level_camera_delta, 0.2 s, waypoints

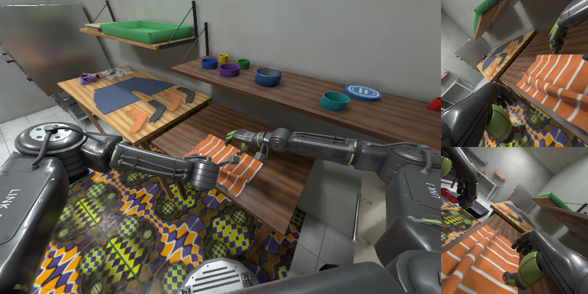R 57 480 469, -33 91 24, -74 -41 54, 52, tips 15 14 124, 21 80 126, 4 80 126, -13 80 122, -28 83 109. L -89 480 330, -8 99 13, 46 15 -87, 52, tips 15 -13 124, 21 -80 126, 4 -80 125, -12 -81 121, -28 -83 109. Base. Head -10 45. Camera 1337, 0 71 70, 100 0 0

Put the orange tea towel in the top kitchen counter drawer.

R499505506498498497501t500499500r500500500l500500500 L503505506499497499499t500500500i500500500m500500500l500500500 B500500500
